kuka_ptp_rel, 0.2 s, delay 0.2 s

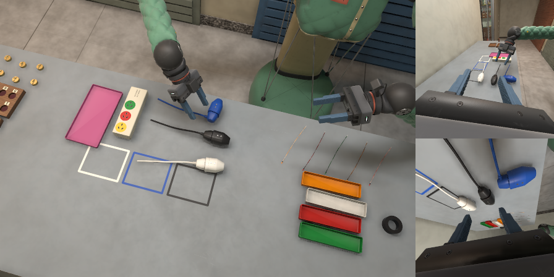R joints 63 86 -57 113 -70 62 -45, 690 -489 138, 36 51 -78, -90 42 -14, 62. L joints 61 23 -44 115 -103 52 -20, 718 -137 300, 23 -95 -22, -94 -16 -30, 62. Torso joints 558. Camera 1228 -395 1112, -41 -4 -91, -17 98 3

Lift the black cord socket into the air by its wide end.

R: PTP_REL {A1 0.26, A2 -3.77, A3 -0.69, A4 -3.05, A5 0.85, A6 5.51, A7 -4.29}
L: PTP_REL {A1 0.42, A2 -0.78, A3 -0.60, A4 -0.37, A5 -0.30, A6 -0.19, A7 -1.36}
